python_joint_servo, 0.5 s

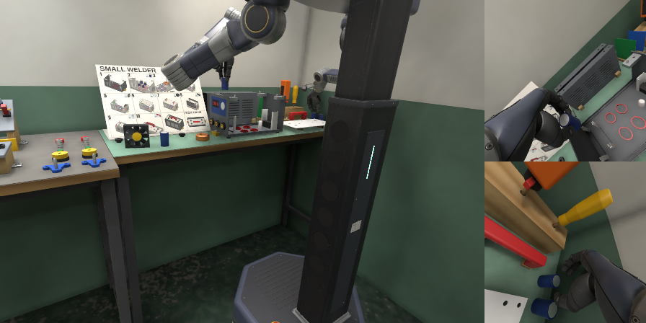R joints 75 59 -78 76 29 -61 12, 524 -552 890, -10 -36 -93, 97 -26 0, 42, tips 15 18 124, 23 76 125, 6 75 125, -10 40 66, -21 39 60. L joints 32 64 -60 116 42 -105 48, 465 101 1053, 0 1 -100, -99 15 0, 22, tips 15 -28 124, 24 -64 125, 7 -66 125, -10 -42 56, -22 -42 51. Torso joints 601. Base. Camera -550 689 1104, 78 -53 -34, -55 -83 5
right.servo_j([1.304, 1.037, -1.366, 1.324, 0.503, -1.058, 0.207])
right.gripper.move(0.042)
right.move_thumb(0.015, 0.018, 0.124)
right.move_index(0.023, 0.076, 0.125)
right.move_middle(0.006, 0.075, 0.125)
right.move_ring(-0.010, 0.040, 0.066)
right.move_little(-0.021, 0.039, 0.060)
left.servo_j([0.560, 1.115, -1.054, 2.017, 0.725, -1.825, 0.830])
left.gripper.move(0.022)
left.move_thumb(0.015, -0.028, 0.124)
left.move_index(0.024, -0.064, 0.125)
left.move_middle(0.007, -0.066, 0.125)
left.move_ring(-0.010, -0.042, 0.056)
left.move_little(-0.022, -0.042, 0.051)
torso.move(0.601)
base.move(0.000, 0.000, 0.000)

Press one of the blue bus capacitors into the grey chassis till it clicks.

right.servo_j([1.304, 1.038, -1.366, 1.328, 0.501, -1.061, 0.210])
right.move_thumb(0.015, 0.018, 0.125)
left.servo_j([0.440, 0.972, -1.267, 1.905, 0.519, -1.608, 0.863])
left.gripper.move(0.006)
left.move_thumb(0.019, -0.059, 0.112)
left.move_index(0.022, -0.047, 0.119)
left.move_middle(0.006, -0.052, 0.119)
left.move_ring(-0.010, -0.043, 0.055)
